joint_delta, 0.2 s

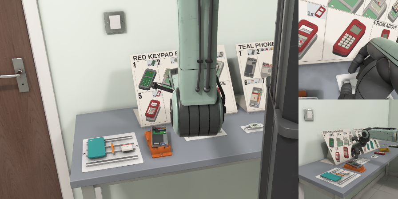R joints 75 -5 95 -12 -51 34, 197 -471 841, 16 -7 -98, -20 -98 4, 14, tips 23 33 129, 23 80 130, 8 52 89, -13 48 80. Torso joints 790. Base. Camera 8 562 1350, 27 -89 -37, -96 -26 -6

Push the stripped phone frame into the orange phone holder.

R475509490416469639501t500500500i500501500m500500500r500500500 B500500500
